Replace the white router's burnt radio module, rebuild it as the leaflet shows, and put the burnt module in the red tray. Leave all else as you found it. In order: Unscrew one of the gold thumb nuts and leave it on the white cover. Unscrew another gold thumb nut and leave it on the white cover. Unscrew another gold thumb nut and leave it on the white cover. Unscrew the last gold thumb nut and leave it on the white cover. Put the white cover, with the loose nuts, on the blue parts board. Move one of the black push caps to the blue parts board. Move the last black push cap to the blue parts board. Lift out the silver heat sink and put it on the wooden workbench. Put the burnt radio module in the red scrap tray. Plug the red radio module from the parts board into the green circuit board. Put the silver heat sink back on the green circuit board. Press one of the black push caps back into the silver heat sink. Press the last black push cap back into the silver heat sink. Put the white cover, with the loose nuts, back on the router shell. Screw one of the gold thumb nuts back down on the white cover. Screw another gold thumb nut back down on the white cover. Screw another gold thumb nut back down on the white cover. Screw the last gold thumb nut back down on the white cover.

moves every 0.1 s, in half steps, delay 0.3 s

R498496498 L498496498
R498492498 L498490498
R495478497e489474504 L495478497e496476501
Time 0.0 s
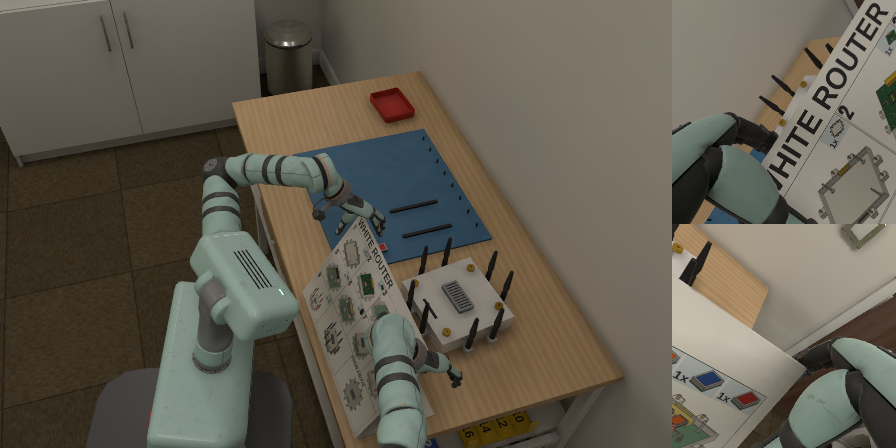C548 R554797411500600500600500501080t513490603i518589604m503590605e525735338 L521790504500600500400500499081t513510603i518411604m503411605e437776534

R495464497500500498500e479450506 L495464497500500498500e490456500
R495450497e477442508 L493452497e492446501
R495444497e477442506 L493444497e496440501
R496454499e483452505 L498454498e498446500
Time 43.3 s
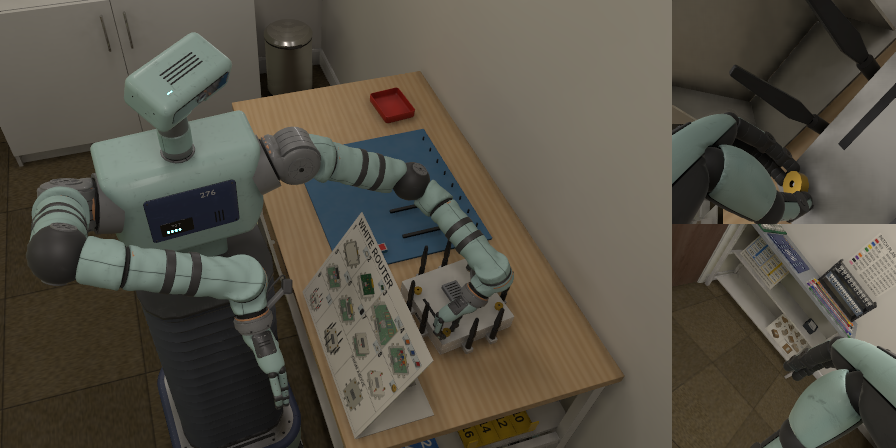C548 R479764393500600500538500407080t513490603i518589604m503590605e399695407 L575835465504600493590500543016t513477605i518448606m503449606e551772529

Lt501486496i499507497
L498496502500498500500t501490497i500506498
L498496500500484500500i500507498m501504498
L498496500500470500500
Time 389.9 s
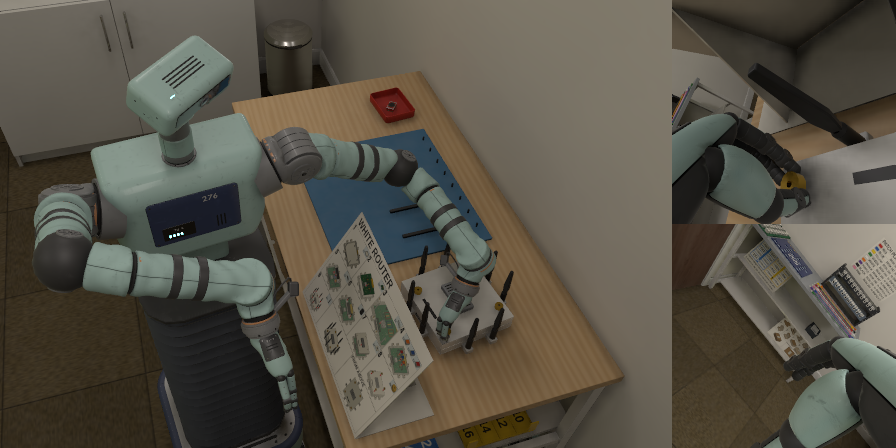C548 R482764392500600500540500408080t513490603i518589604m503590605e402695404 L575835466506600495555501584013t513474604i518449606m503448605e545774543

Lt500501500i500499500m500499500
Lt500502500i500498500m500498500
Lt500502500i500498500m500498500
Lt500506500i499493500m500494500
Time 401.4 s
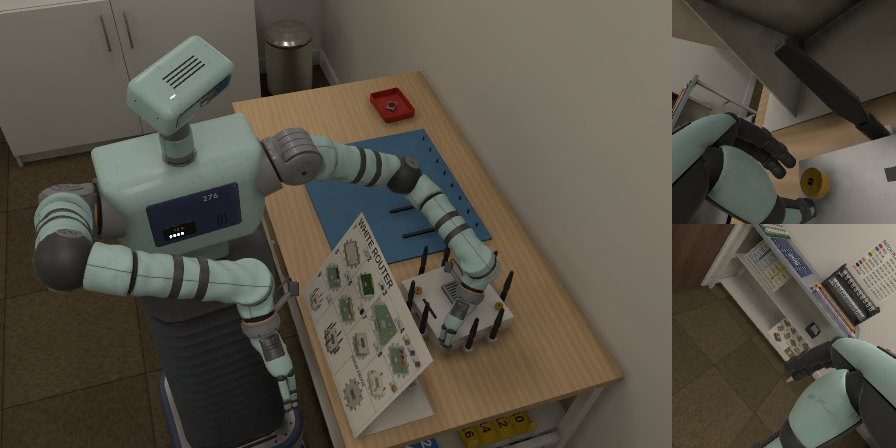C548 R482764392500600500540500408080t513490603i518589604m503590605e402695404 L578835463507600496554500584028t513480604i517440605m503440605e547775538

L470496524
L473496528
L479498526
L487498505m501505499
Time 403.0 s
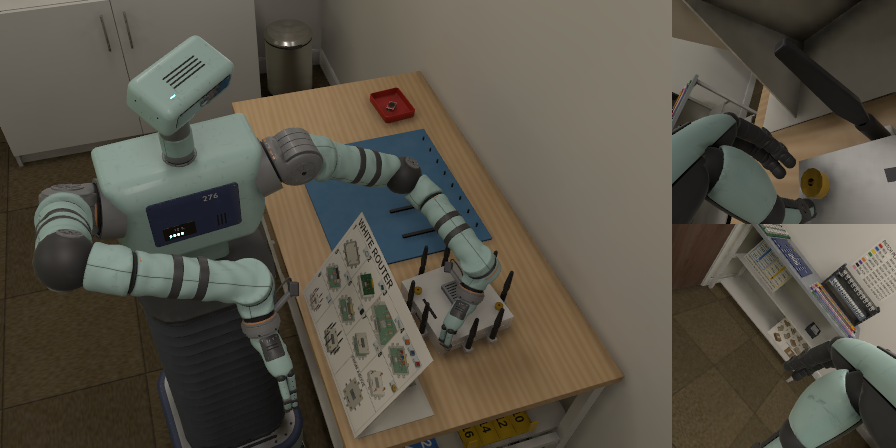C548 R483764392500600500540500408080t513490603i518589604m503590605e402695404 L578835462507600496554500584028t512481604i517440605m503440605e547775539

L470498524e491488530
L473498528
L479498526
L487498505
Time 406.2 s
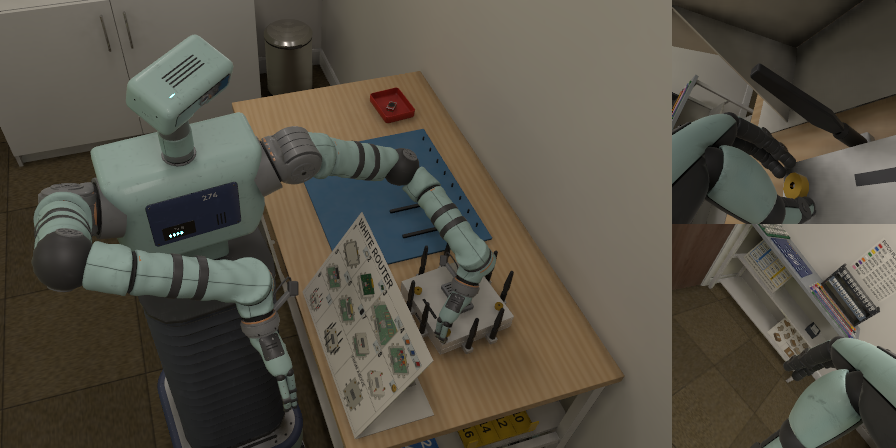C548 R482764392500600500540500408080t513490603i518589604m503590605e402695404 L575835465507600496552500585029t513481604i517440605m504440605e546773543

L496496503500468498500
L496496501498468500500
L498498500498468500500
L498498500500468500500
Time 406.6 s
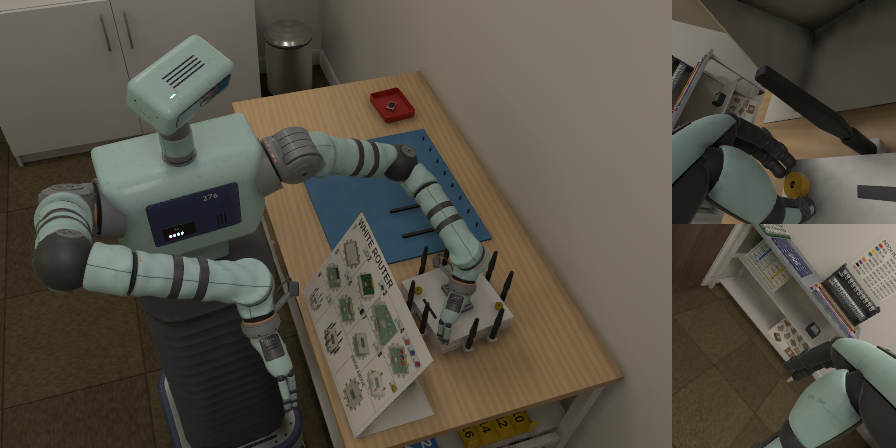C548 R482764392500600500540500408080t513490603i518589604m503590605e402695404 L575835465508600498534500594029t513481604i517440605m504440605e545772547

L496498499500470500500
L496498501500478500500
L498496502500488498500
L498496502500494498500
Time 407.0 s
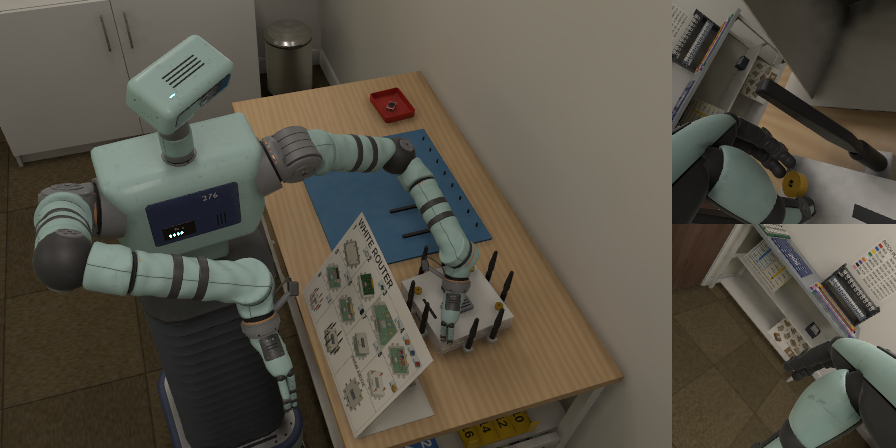C548 R482764392500600500540500408080t513490603i518589604m503590605e402695404 L575836465508600499507500600029t513481604i517440605m504440605e544769550

L498496500500498500500
hold
hold
Lt500498500i500502500m500502500
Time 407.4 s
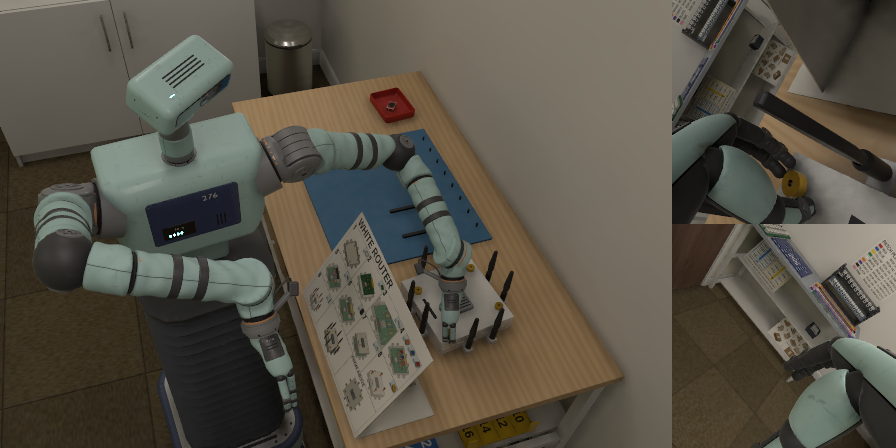C548 R482764392500600500540500408080t513490603i518589604m503590605e402695404 L575835465508600500501500600029t513481604i517440605m504440605e544769551

Lt500496500i500504500m500504500
Lm500504500
Lt500496500i500504500m500504500
Lt500497500i500504500m500504500
Lt500497500i500504500m500504500
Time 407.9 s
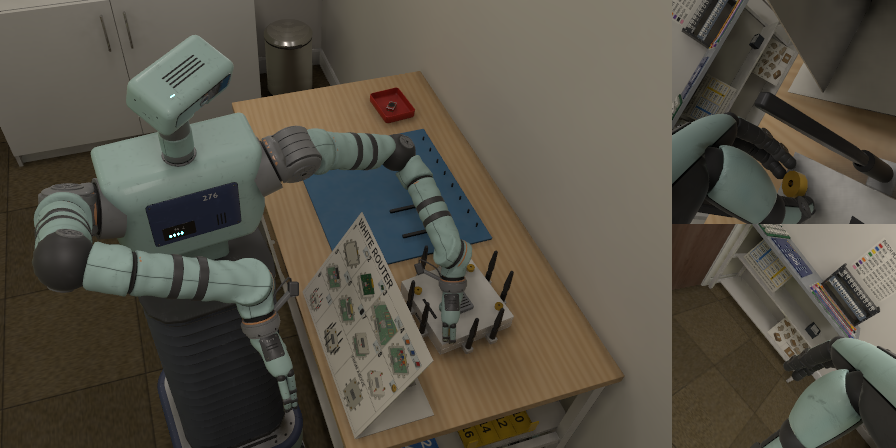C548 R482764392500600500540500408080t513490603i518589604m503590605e402695404 L575835465508600500501500600024t513479604i517442605m504442605e544769551

Lt500497500i500504500m500504500
Lt500497500i500502500m500504500
Lt500499500m499500500
Lt500494498i500504499m500501499
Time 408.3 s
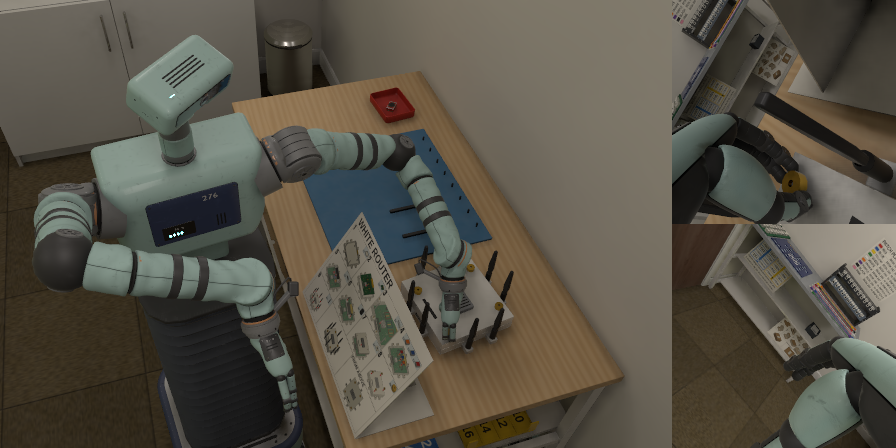C548 R482764392500600500540500408080t513490603i518589604m503590605e402695404 L575835465508600500501500600016t513475604i518447605m504447605e544769551

Lt501489497i500506498m500503499
Li500507498m500503499
L496496501500502500500t500489497i500508497m500505498
L496496503500516500500
L498496502500530500500
L498496502500536500500i499507498
L498496502500536500500
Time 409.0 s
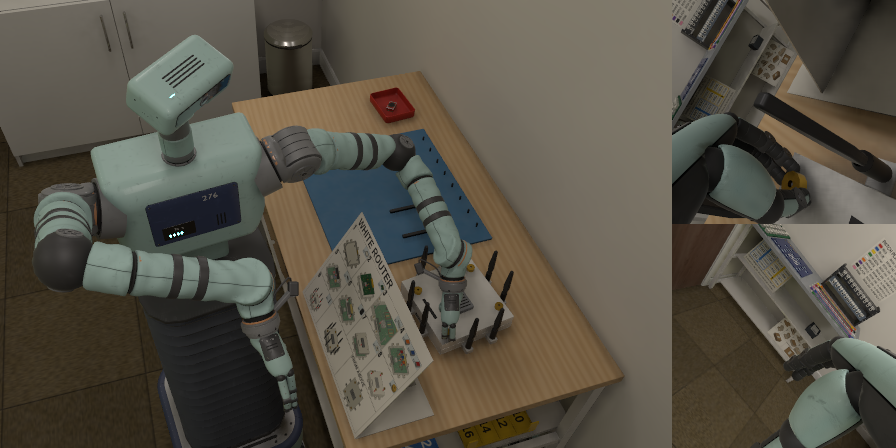C548 R482764392500600500540500408080t513490603i518589604m503590605e402695404 L575835465508600499506500600013t513473604i518448605m503447605e544769550

L498496502500536498500
L498496502500536498500
L498496500500536500500
L498496500500536500500
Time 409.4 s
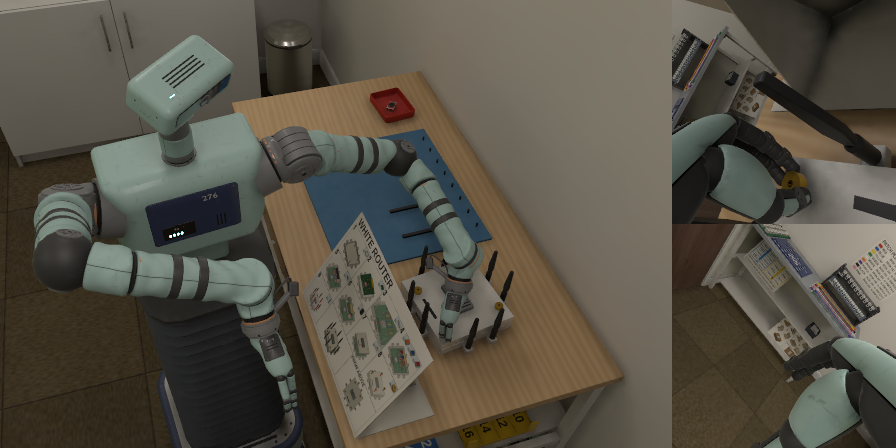C548 R482764392500600500540500408080t513490603i518589604m503590605e402695404 L575835465508600497533500594013t514473604i518448605m503448605e545771547

L498496502500536500500
L498496502500536500500
L498496502500538500500
L498496502500536500500t497490497
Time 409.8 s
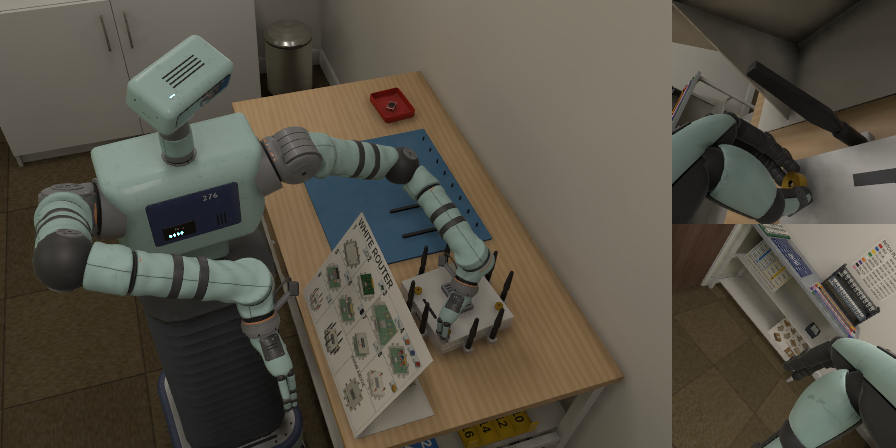C548 R483764392500600500540500408080t513490603i518589604m503590605e402695404 L575835466507600495557500582013t515473604i518448605m503448605e546773542

L498496500500536500500
L498496500502536500500
L498496500502536498500
L500496500500534498500t495490497
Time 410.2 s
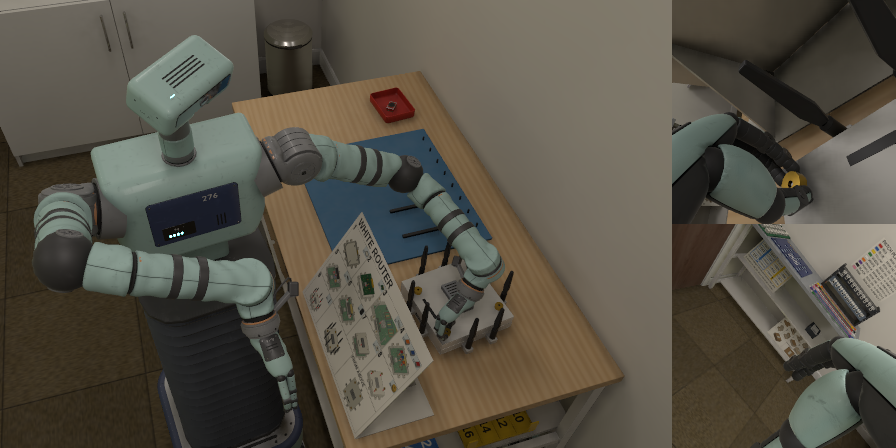C548 R482764392500600500540500408080t513490603i518589604m503590605e402695404 L575836466505600493578501563013t516473604i518448605m503448605e548774535

L500496500500522500500
hold
Lt493490497
hold
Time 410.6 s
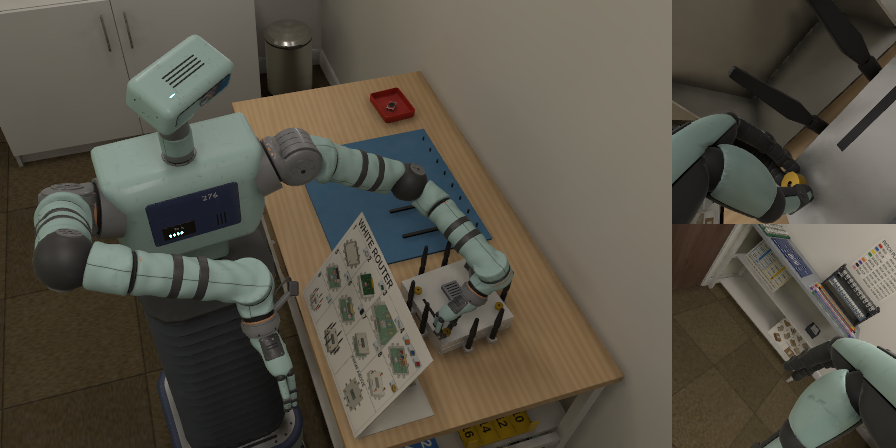C548 R482764392500600500540500408080t513490603i518589604m503590605e402695404 L575836466503600492590500543012t516473604i518449605m503448605e550774529

Lt494493498i500505499
Lt499497499i500502499m500501499
Lt501500500i500499500m500499500
Lt502501500m500498500
Lt501501500i500499500m500498500
Lt500502500i500498500m500497500
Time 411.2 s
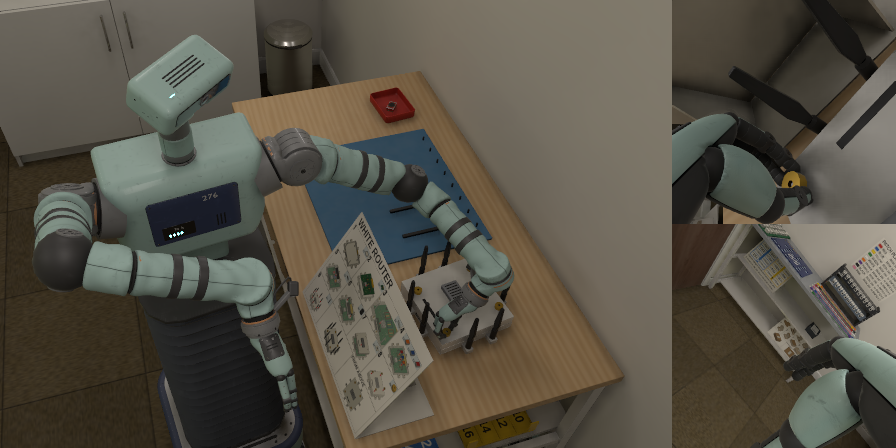C548 R482764392500600500540500408080t513490603i518589604m503590605e402695404 L575835466503600493590500543014t515474604i518447605m503447605e550774529

Lt500506500i500494500m500494500
Lt498508500i499491500m500493501
Li499493500
Lt497504500i500497500m501497500
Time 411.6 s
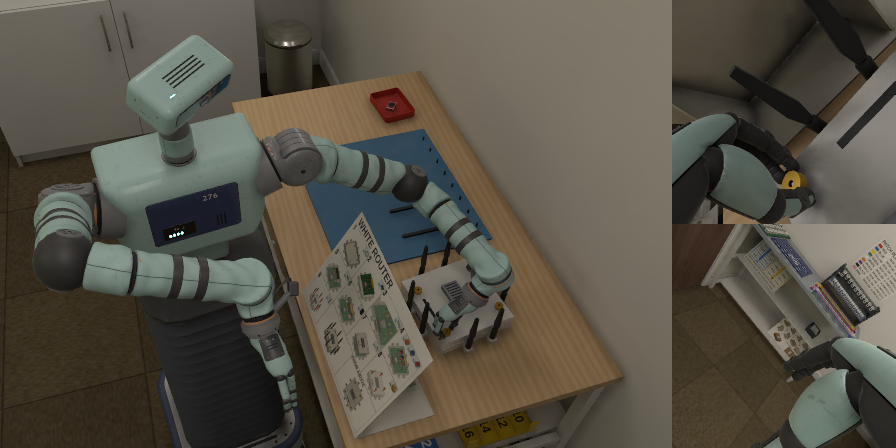C548 R482764392500600500540500408080t513490603i518589604m503590605e402695404 L575835466504600493590500543020t516477605i518444605m503444605e550774529

hold
hold
hold
hold
L496482501
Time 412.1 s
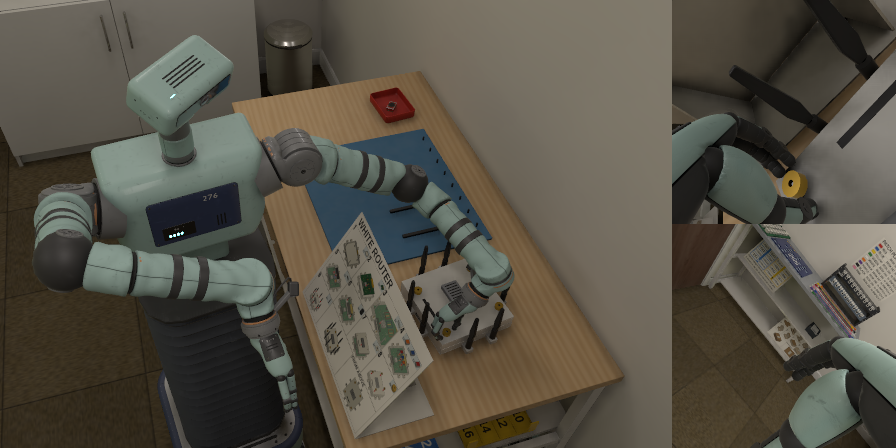C548 R482764392500600500540500408080t513490603i518589604m503590605e402695404 L575835466504600493590500543033t513484605i518438605m504438605e550774529

L496462501
L499436504
L500414510500502500500
L506414533500512500500
L515428558500522502500
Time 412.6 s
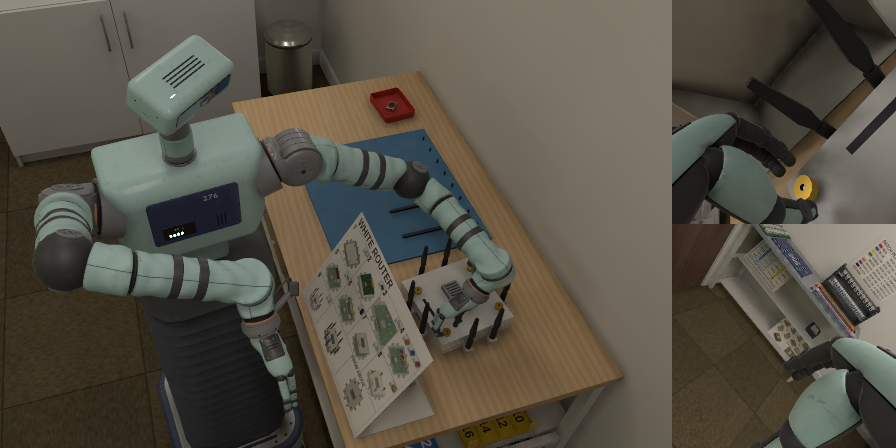C548 R483764392500600500540500408080t513490603i518589604m503590605e402695404 L575828466504600493590500543033t513484605i518438605m504438605e552769531

L516458576500530502500
L512484583500534500500
L490494579500536500500
L464498568500536502500
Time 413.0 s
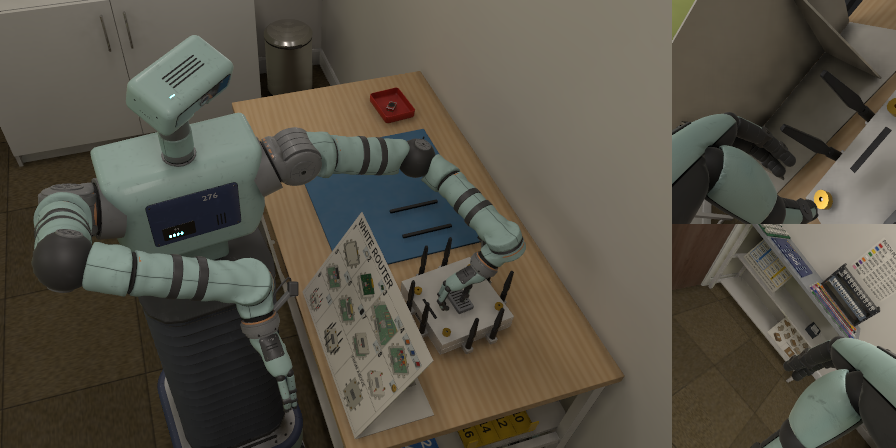C548 R482764392500600500540500408080t513490603i518589604m503590605e402695404 L578814477503600492596500529033t513484605i518438605m504438605e553758538

L437504557502536502500
L423514547502534500500
L433540535500526500500
L453562523500518502500
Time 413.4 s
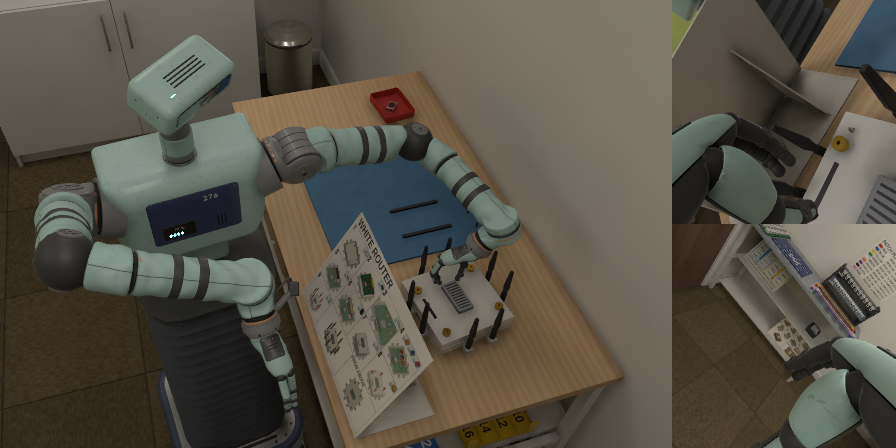C548 R483764392500600500540500408080t513490603i518589604m503590605e402695404 L572814491501600492600500503033t513484605i518438605m504438605e551753547

L474560513
L491540504
L496518501
hold
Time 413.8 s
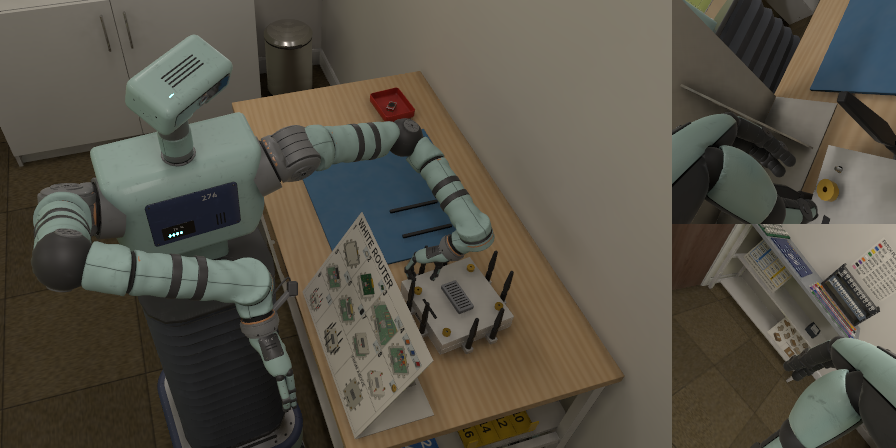C548 R482764392500600500540500408080t513490603i518589604m503590605e402695404 L562825497499600492599500489033t513484605i518438605m504438605e547760552

hold
hold
L496512501500502500500
L496526499
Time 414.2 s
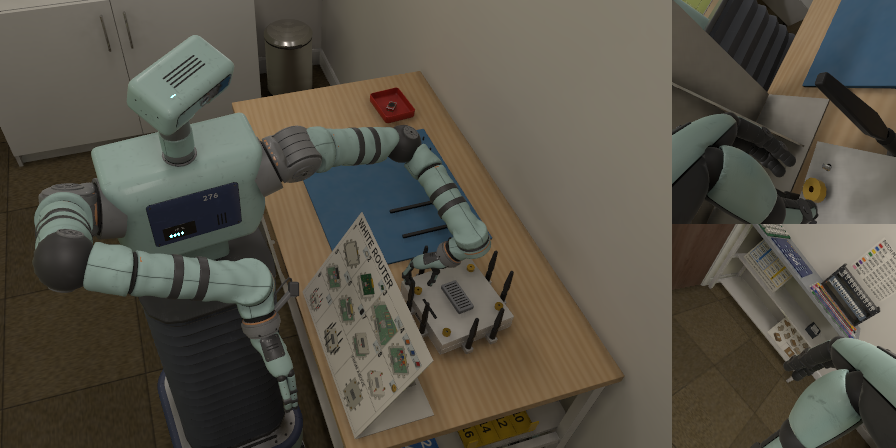C548 R482764392500600500540500408080t513490603i518589604m503590605e402695404 L561828497499600492599500489033t513484605i518438605m504438605e546762551

L496530499
L496528501
L498514500
hold
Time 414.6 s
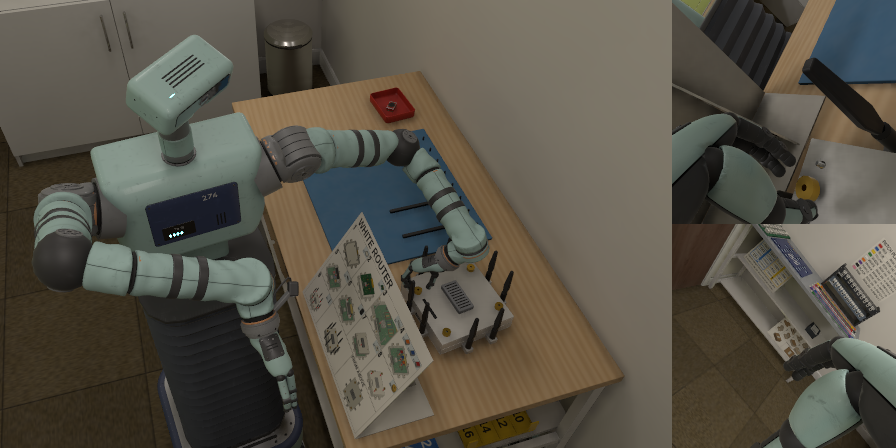C548 R483764392500600500540500408080t513490603i518589604m503590605e402695404 L561834496499600492599500488033t513484605i518438605m504438605e546766550

hold
Lt500496500i500503500m500502500
Lt500493500i500505500m500505500
Li500505500
Lt500495500i500505500m500505500
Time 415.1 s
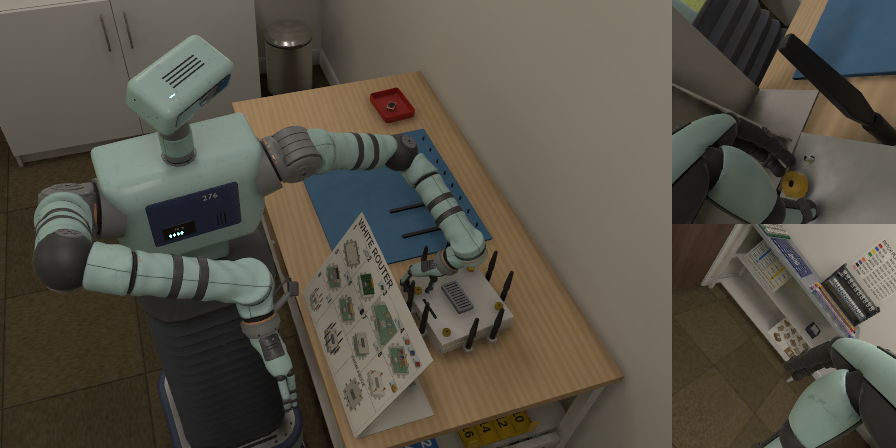C548 R482764392500600500540500408080t513490603i518589604m503590605e402695404 L561835496499600492599500488032t513483605i518439605m504438605e545768549

Lt500495500i500505500m500505500
Li500505500m500505500
Lt500495500i500506500m500505500
Lt500499500i500501500m500501500
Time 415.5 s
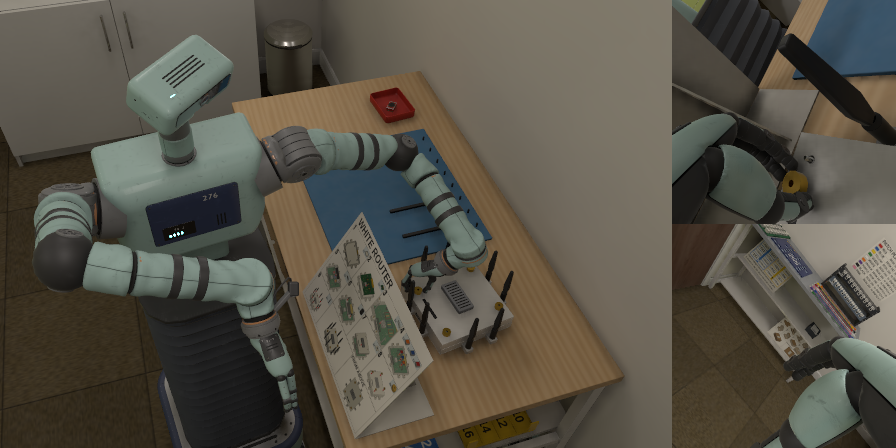C548 R483764392500600500540500408080t513490603i518589604m503590605e402695404 L561835496499600492599500488019t513476605i518445605m504445605e545768549

Lt500495498i499503499
Lt500490497i499505498m500502499
Lt501488496i499507497m500503498
hold
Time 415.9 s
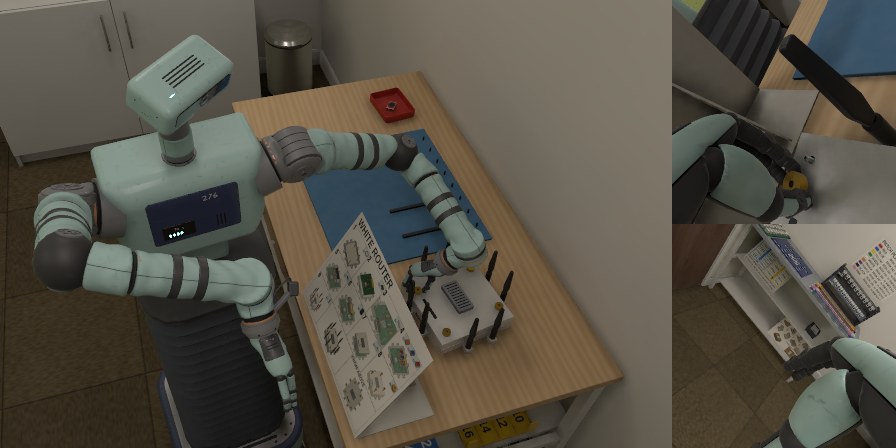C548 R482764392500600500540500408080t513490603i518589604m503590605e402695404 L561835496499600492599500488016t513475605i518447606m504447606e545768549

Lt501489497i500507498m500504498
hold
hold
L496488503
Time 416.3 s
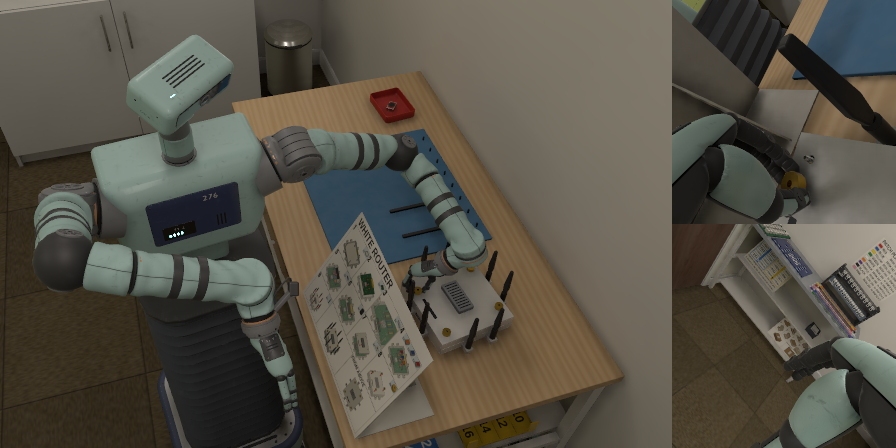C548 R482764392500600500540500408080t513490603i518589604m503590605e402695404 L561835496499600492599500488013t513473604i517448605m504447605e545768549

L497480505
L494478513
L490480524
L491486526
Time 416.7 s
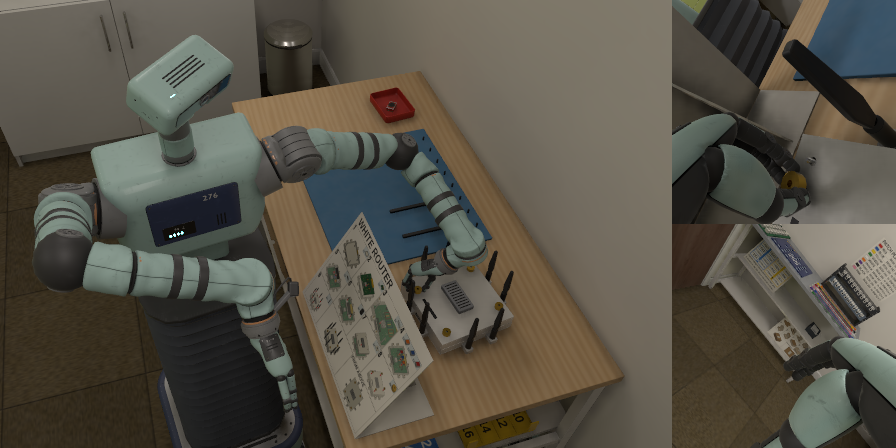C548 R483764392500600500540500408080t513490603i518589604m503590605e402695404 L561834497499600492599500488013t513473604i518448605m503447605e545766550

L492494522
L494496513
hold
hold
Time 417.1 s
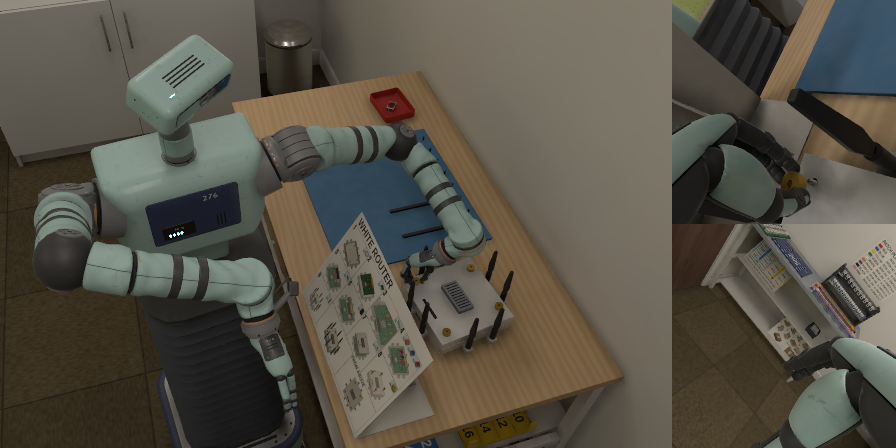C548 R482764392500600500540500408080t513490603i518589604m503590605e402695404 L560831502499600492599500488013t513473604i518448605m503447605e544763555

hold
L496504501502498500500
L496508501504498499500
L498510502
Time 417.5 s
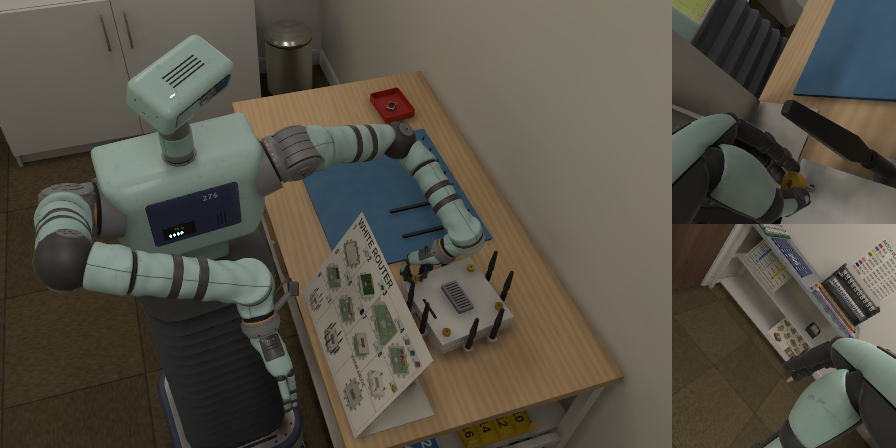C548 R483764392500600500540500408080t513490603i518589604m503590605e402695404 L560831502499600492599500488013t513473604i518448605m503447605e544763555

L498510502
L498506500
L498504500
hold
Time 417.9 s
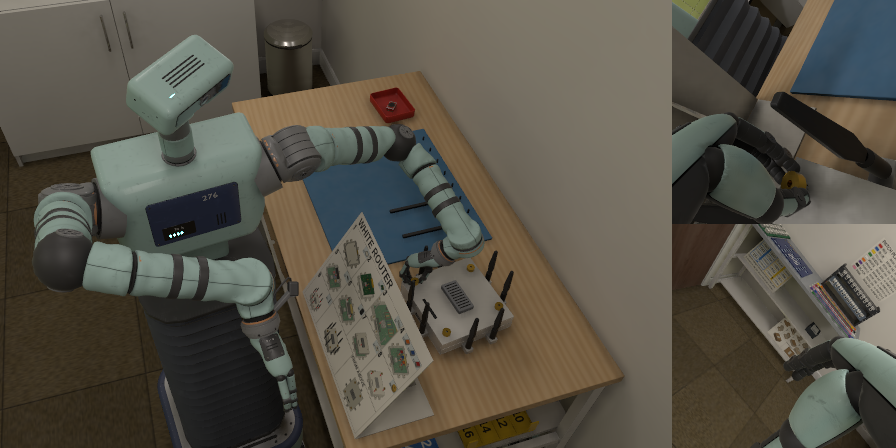C548 R482764392500600500540500408080t513490603i518589604m503590605e402695404 L559834502499600494599500489013t513473604i518448605m503447605e544765554

hold
L498498500500516498500
L498498500500530500500
L498498500500536500500
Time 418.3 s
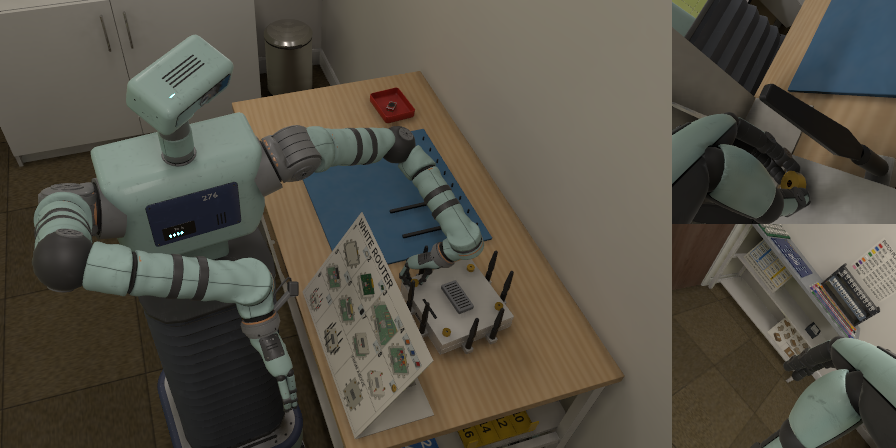C548 R482764392500600500540500408080t513490603i518589604m503590605e402695404 L560835502499600494599500489013t513473604i518448605m503447605e544765554

L500498500500536500500
L500496500500536500500
L498498500500538498500
L498498500500538498500
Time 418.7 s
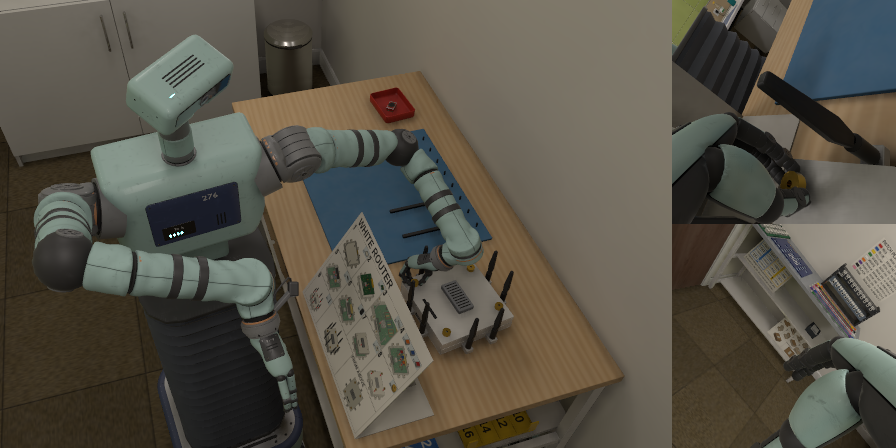C548 R482764392500600500540500408080t513490603i518589604m503590605e402695404 L560835502498600494593500464013t513473604i518448605m503447605e546765550

L498496500500534500500
L498498500500520500500
hold
hold
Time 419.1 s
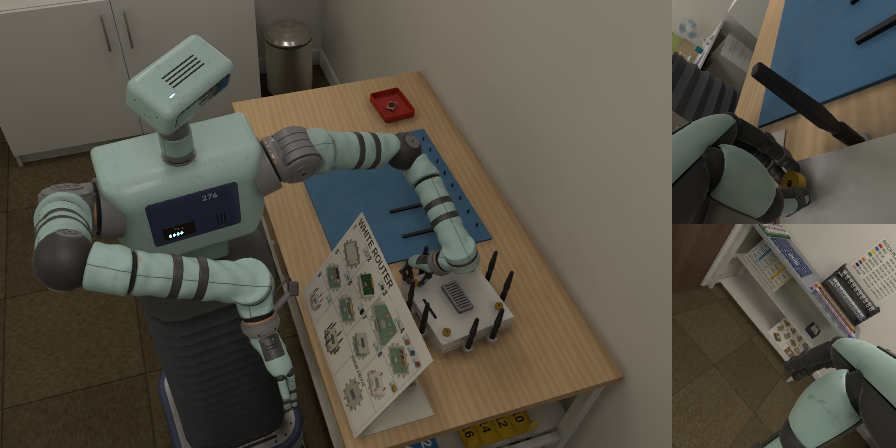C548 R482764392500600500540500408080t513490603i518589604m503590605e402695404 L560835502496600495580500440013t513473604i518448605m503447605e547765547

Lt500495499i500504499m500502500
Lt500499500i500499500m500500501
Lt500501500m500499500
Lt500501500i500498500m500498500
Lt500502500i500498500m500498499
Lt500503500i500497500m500497500
Lt500507500i500494500m500494500
Lt500506500m500496500
